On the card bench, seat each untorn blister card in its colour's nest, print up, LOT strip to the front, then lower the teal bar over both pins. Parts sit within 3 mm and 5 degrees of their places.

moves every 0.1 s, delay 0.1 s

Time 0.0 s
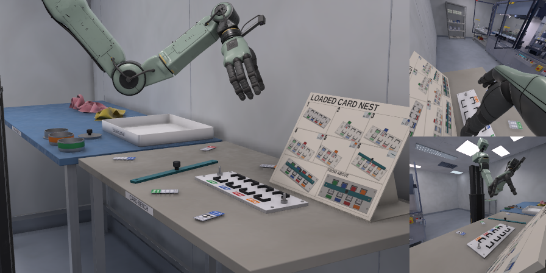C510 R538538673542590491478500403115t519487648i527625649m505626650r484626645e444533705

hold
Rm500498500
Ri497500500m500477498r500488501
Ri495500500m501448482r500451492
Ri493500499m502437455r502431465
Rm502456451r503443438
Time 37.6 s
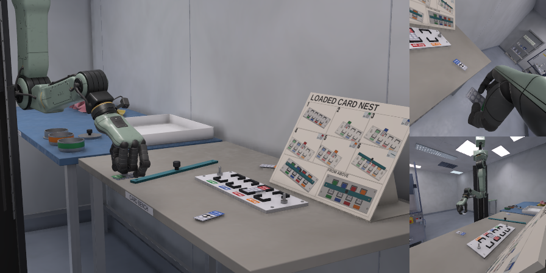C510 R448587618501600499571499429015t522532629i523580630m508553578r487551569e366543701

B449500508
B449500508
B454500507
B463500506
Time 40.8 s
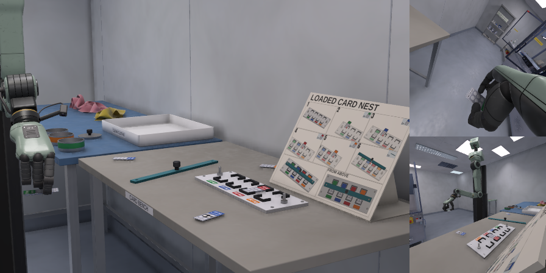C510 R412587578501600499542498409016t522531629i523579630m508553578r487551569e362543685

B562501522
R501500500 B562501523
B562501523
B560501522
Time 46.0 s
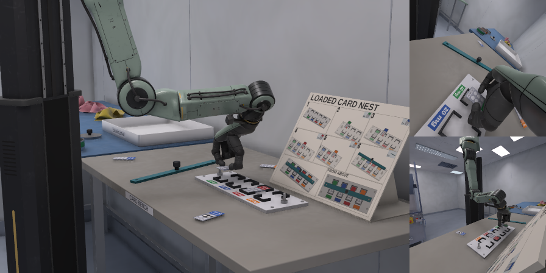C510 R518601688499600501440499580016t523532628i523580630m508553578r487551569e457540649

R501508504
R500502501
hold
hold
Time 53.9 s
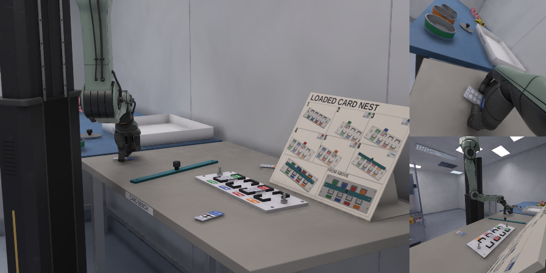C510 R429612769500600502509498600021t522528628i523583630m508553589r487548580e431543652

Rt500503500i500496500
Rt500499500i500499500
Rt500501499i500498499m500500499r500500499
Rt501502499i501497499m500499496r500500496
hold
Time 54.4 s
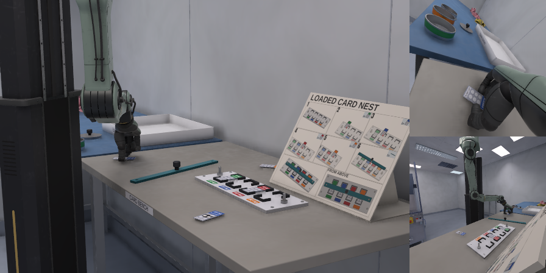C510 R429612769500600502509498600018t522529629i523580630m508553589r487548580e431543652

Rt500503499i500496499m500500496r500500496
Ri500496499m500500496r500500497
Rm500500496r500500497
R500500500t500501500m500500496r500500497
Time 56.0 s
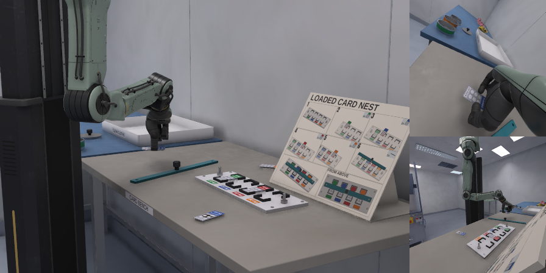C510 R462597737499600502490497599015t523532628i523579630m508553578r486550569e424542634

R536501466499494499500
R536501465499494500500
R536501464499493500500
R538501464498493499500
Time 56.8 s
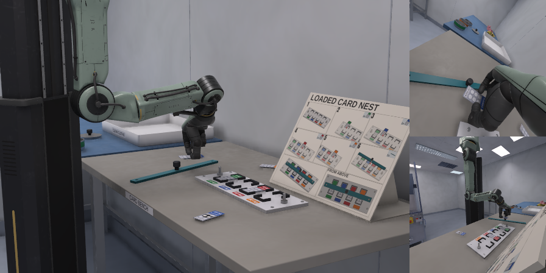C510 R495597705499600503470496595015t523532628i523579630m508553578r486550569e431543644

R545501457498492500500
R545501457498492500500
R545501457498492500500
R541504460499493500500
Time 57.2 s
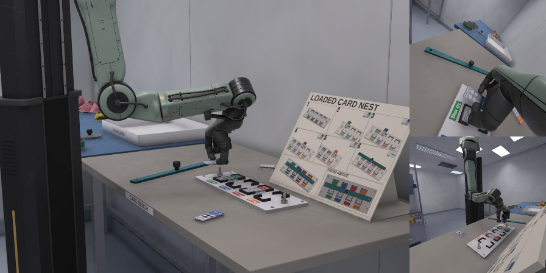C510 R514597687499600503460497591015t523532628i523579630m508553578r486550569e450541646

R536510465499494500500
R526515475498495499500
R514517487
R504514496
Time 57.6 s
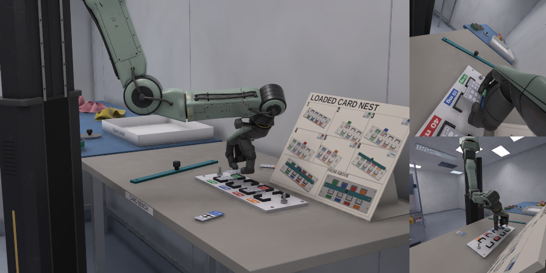C510 R528602674499600502452497588015t523532628i523579630m508553578r486550569e463538645

R500507499
hold
hold
R500501500
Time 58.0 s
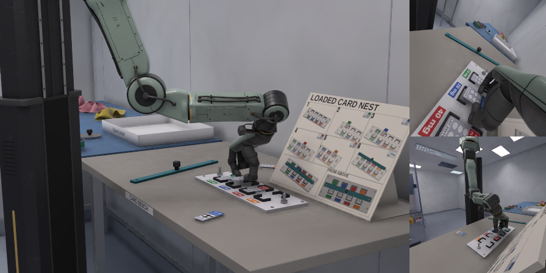C510 R528605673499600501452498588015t523532628i523579630m508553578r486550569e463538645

R500503500
R500505500
R500506499
R500505499
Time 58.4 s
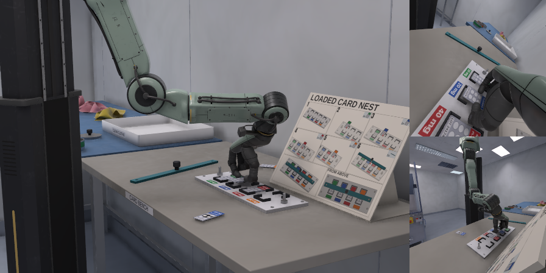C510 R528606673499600501452499588015t523532628i523579630m508553578r486550569e463538645

R500505500
R500506500
R500505500
hold
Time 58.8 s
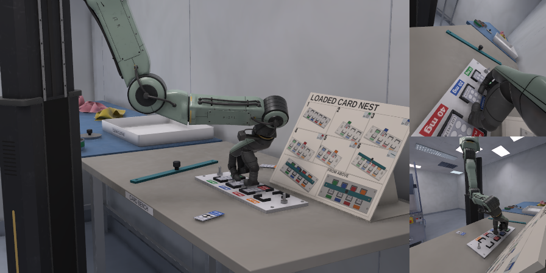C510 R528609673499600501452499588015t523532628i523579630m508553578r486550569e463538645

hold
Ri500498500
R500500500i500499500
Rt500499500i500501500
hold
Rt500498500i500502500
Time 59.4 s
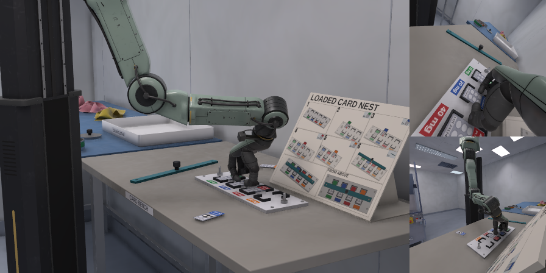C510 R528609673500600501452499588016t522531628i523580630m508553578r486550569e463538645

R500498500t500498500
R500489500t500496500i499504500
R502480503501501500500t500493501i499508500m500499505r500499504
R509475518502505497500t500494500m500500507r500499506
R516475535503510492500m500500507r501498508
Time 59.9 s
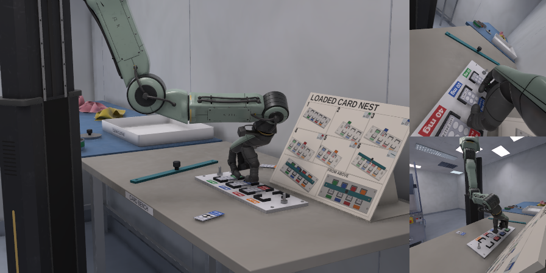C510 R529603674500600502454498589026t522525629i522587630m508552581r486550571e462538645

R520483546508513486500m500500506r501499506
R522493550512515482500r500500504
R523498552513515485500m500500503r500500502
R525499553511515491500
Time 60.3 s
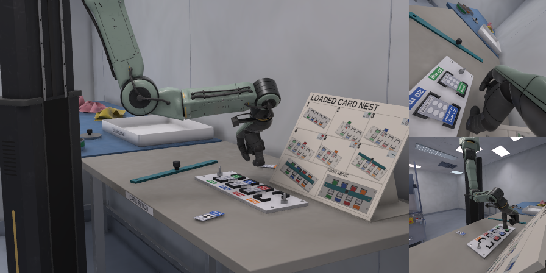C510 R538597692519598510469496595029t522523628i522589630m508552588r487548578e456540647

R526500552506515502500r500500501
R526501552500515512500
R525502549496514516500
R522503544494512516500
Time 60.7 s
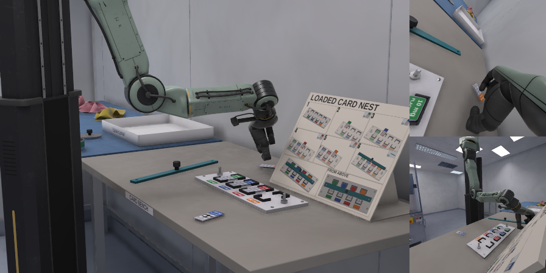C510 R550597718516598511495490599029t522523628i522589630m508553590r487548580e468535657

R519507538494511513500
R516514533496510508500
R510518523498507503500
R505517510
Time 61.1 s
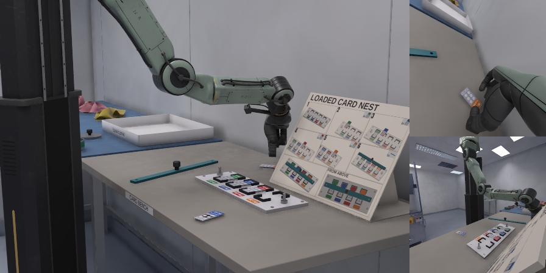C510 R557602733500600502511498599029t522523628i522589630m508553590r486549580e483526668

R501512502
hold
R500501499
hold
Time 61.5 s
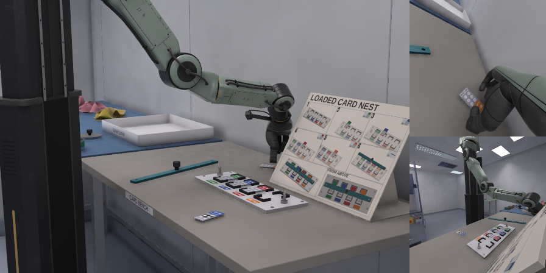C510 R557606735500600502513498599029t522523628i522589630m508553590r486549580e483525668

hold
R500502500
R500506500
R500510500
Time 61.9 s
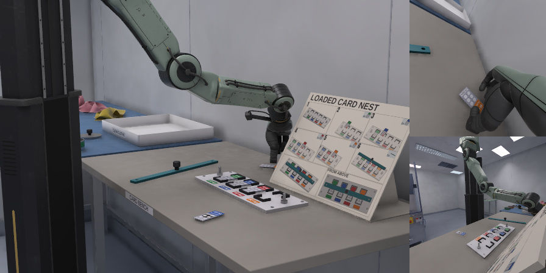C510 R557606735500600502513498599029t522523628i522589630m508553590r486549580e483525668

R500512500
R500511500
R500508499500501500500
R500504499
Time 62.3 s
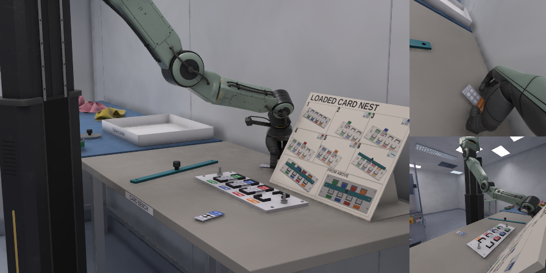C510 R557611735500600502513498599029t522523628i522589630m508553590r486549580e486523669

R500501499500500500500
hold
R500501500
hold
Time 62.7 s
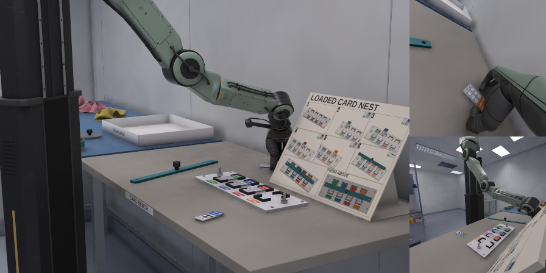C510 R557612735500600502513498599029t522523628i522589630m508553590r486549580e486523669

Rt500503501i500497501
Rt500505501i500496501
Rt500504500i501495500
Rt500504500i501495500
Rt500503500i501495500
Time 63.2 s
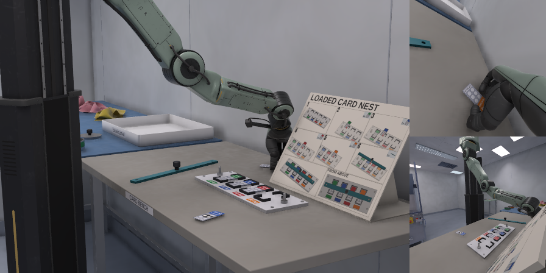C510 R557612735500600502513498599022t523527629i523584630m508553590r486549580e486523669

Rt500503500i500496500
Rt500503500i500499500
Rt500500499i500499500m500500499r500500499
Rt500501499i500497499m500500496r500500496
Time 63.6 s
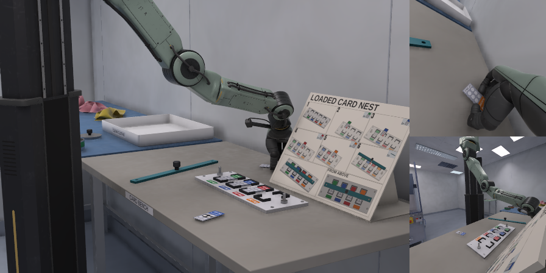C510 R557612734500600502513498599018t522529629i523581630m508553590r486549580e486523669

hold
Rt500503499i500496499m500500496r500500496
Rm500500496r500500497
Rm500500496r500500497
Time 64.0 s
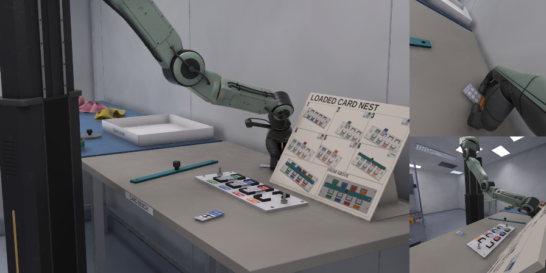C510 R558612735500600502513498599017t523530628i523580630m508553585r487549575e486523669

Rm500500496r500501497
Rm500500496r500501497
R499497500
R499489499m500501498r500501498
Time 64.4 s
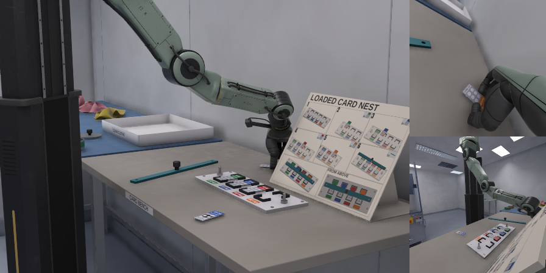C510 R558611735500600502513498599016t523531628i523580630m508553580r486549571e486523669

R496481493500498500500t500502500i501496499
R492476483500496500500
R487476475500495500500
R481482463500493501500
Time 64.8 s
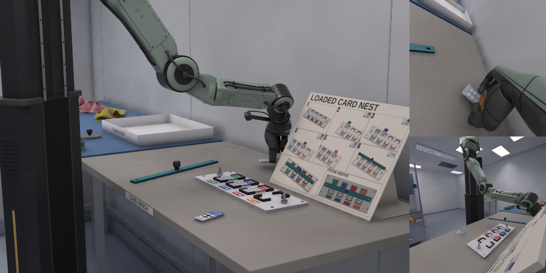C510 R556604731501600502510498599016t522531629i523579630m508554578r486550570e481527666

R474490451500490501500
R472496445500489501500
R473499443499488501500
R477501442499487501500
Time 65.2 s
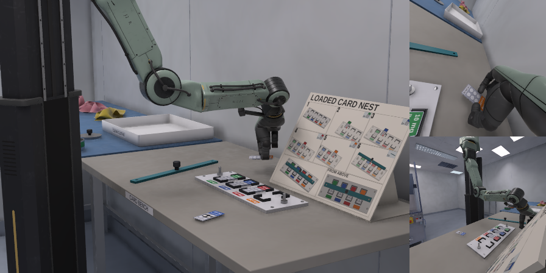C510 R544599709501600502495498600016t522531629i524579630m508554578r486550569e467536653

R480501441499486502500
R485501440499486502500
R491501439499485501500
R499500438499484501500
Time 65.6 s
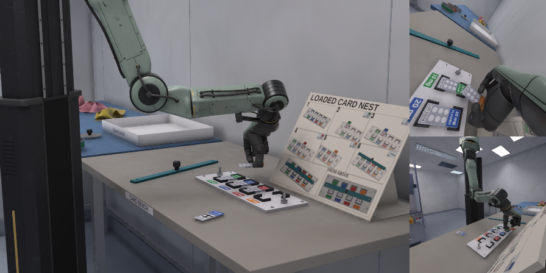C510 R536599683501600503475498597016t522531629i524579630m508554578r486550569e464538645

R506500438499484501500
R514500440498484501500
R520501443498484501500
R522503450499485501500
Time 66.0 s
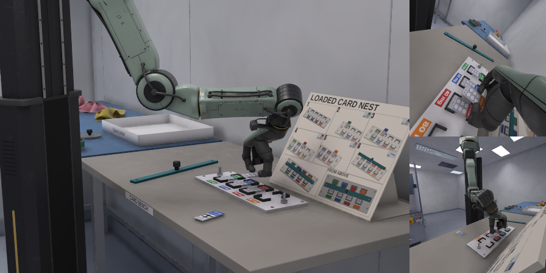C510 R539599659500600503455498589016t522531629i524579630m508554578r486550569e472534640

R519505459499487501500
R512508475498492501500
R505510489498497500500
R501507497
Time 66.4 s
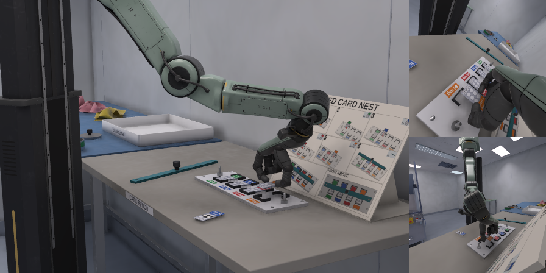C510 R547602642498600502439497580016t522531629i524579630m508554578r486550569e489524634

hold
hold
hold
R500502500
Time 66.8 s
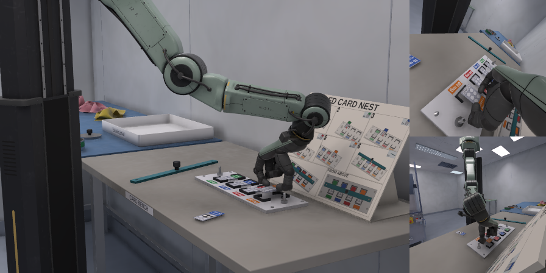C510 R547603641499600501439498579016t522531629i524579630m508554578r486550569e489524634

R500505500
R500506500500501500500
R501505500
R500505500
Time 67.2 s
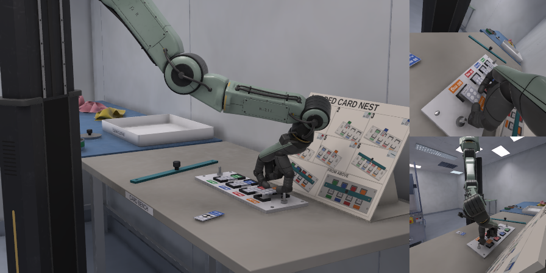C510 R547605641499600501440498580016t522531629i524579630m508554578r486550569e489524633

R500506500
R500506500
R500505500
R500504500
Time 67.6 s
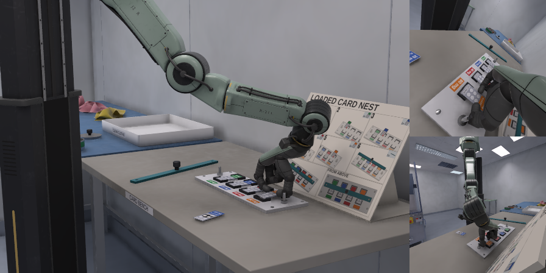C510 R547608641499600501440498580016t522531629i524579630m508554578r486550569e491523633

R500503500
hold
hold
R500501500500501500500i500497499
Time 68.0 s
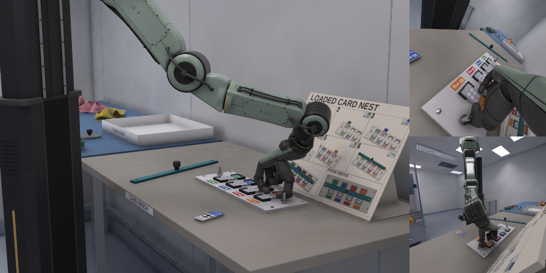C510 R547609641499600501440498580016t522532628i524580630m508554578r486550569e491523633

R500500500t500501500i500499500
R500500500500500500500t500499500i500501500
hold
R500500500t500498500i500501500
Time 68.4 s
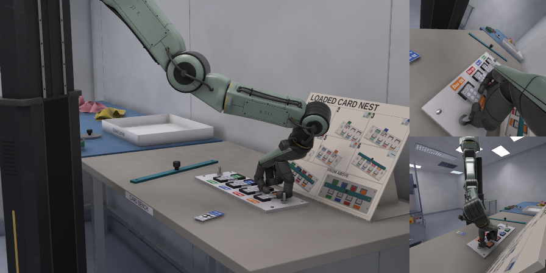C510 R547609641498600501440499580016t522531629i523580630m508554578r486550569e491523633

R500498500t500498500i500502500
R500491500t500496500i499504500
R500484501500501500500t500496500i499505500m500499505r500499504
R498481510501505498500i499504500m500499508r500499506
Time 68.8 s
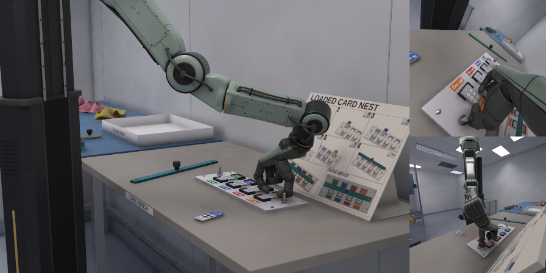C510 R547606641499600501441499580022t522528628i523583630m508554578r486550570e489524633

R495482519502509496500m500499508r500499507
R492487527503513495500m500500506r500499506
R491492533503516493500
R490496537504519491500
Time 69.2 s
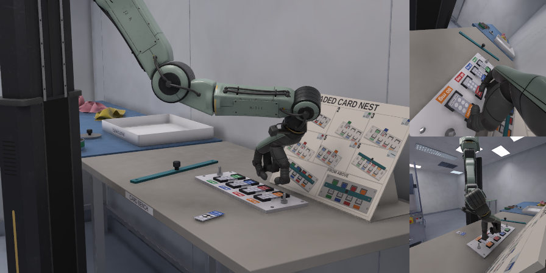C510 R545599650506600503454500589024t522526628i522586630m508552588r487549578e474533637

R488498542505521490500m500500501r500500501
R485499545505522489500
R481499546504524490500
R478499546503525491500
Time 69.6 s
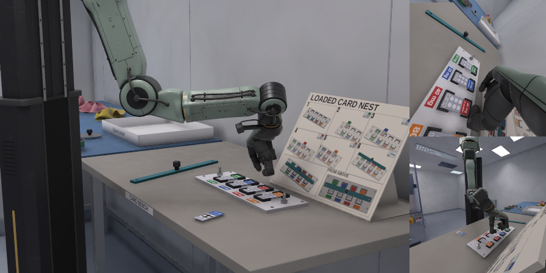C510 R540598669521598504484500599024t522526629i522586630m508553589r487548580e449541643

R476499543503524492500
R474499538502522492500
R474499533501520493500
R475499529501517493500
